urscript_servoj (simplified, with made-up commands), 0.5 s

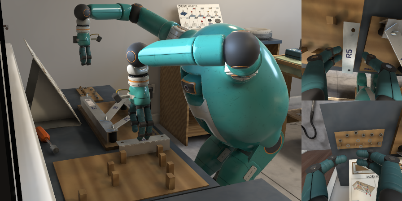R joints 135 104 -99 101 106 -92 -66, 469 -438 132, 0 0 -100, 2 100 0, 20, tips 0 -19 129, 12 18 130, -12 18 130. L joints 126 85 -92 119 -77 81 -29, 457 251 65, 0 1 -100, 4 -100 -1, 49, tips 0 33 145, 12 -33 147, -12 -32 146. Torso joints 355. Base. Camera 830 1262 504, -36 -88 -30, -93 37 1
right: servoj([2.3570, 1.8180, -1.7272, 1.7567, 1.8579, -1.6007, -1.1478])
right: rq_move(215)
right: set_thumb([0.000, -0.019, 0.129])
right: set_index([0.012, 0.018, 0.130])
right: set_middle([-0.012, 0.018, 0.130])
left: servoj([2.2039, 1.4899, -1.6118, 2.0727, -1.3471, 1.4150, -0.5052])
left: rq_move(156)
left: set_thumb([0.000, 0.033, 0.145])
left: set_index([0.012, -0.033, 0.147])
left: set_middle([-0.012, -0.032, 0.146])
set_torso([0.355])
set_base([0.000, 0.000, 0.0000])

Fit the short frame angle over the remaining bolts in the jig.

right: set_thumb([0.000, -0.020, 0.129])
left: servoj([2.1918, 1.5069, -1.6108, 2.0694, -1.3530, 1.4131, -0.5682])
set_base([0.000, 0.000, -0.0001])
